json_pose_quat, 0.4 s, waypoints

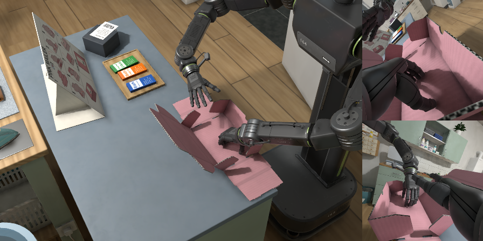R 485 -121 960, -20 61 -76, 47 74 48, 45, tips 61 69 76, 29 122 78, 5 131 83, -19 123 79, -41 103 70. L 490 49 875, 1 -1 -100, -15 99 -1, 54, tips 12 -6 104, 18 -73 105, 4 -73 105, -10 -74 102, -23 -75 91. Base. Camera 1077 806 2089, -30 -59 -75, -87 50 -5
{"right": {"position": [0.485, -0.121, 0.960], "rotation": [0.171, -0.199, -0.918, -0.297], "gripper": 0.045, "thumb": [0.061, 0.069, 0.076], "index": [0.029, 0.122, 0.078], "middle": [0.005, 0.131, 0.083], "ring": [-0.019, 0.123, 0.079], "little": [-0.041, 0.103, 0.070]}, "left": {"position": [0.490, 0.049, 0.875], "rotation": [0.005, -0.077, 0.997, -0.004], "gripper": 0.054, "thumb": [0.012, -0.006, 0.104], "index": [0.018, -0.073, 0.105], "middle": [0.004, -0.073, 0.105], "ring": [-0.010, -0.074, 0.102], "little": [-0.023, -0.075, 0.091]}, "base": [0.000, 0.000, 0.000]}

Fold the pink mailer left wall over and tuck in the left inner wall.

{"right": {"position": [0.499, -0.113, 0.951], "rotation": [0.224, -0.208, -0.904, -0.300], "gripper": 0.041, "thumb": [0.058, 0.074, 0.072], "index": [0.028, 0.122, 0.079], "middle": [0.004, 0.131, 0.083], "ring": [-0.020, 0.124, 0.078], "little": [-0.042, 0.104, 0.069]}, "left": {"position": [0.489, 0.050, 0.865], "rotation": [0.000, -0.080, 0.997, 0.002], "gripper": 0.058, "thumb": [0.018, -0.004, 0.105], "middle": [0.002, -0.076, 0.107]}}
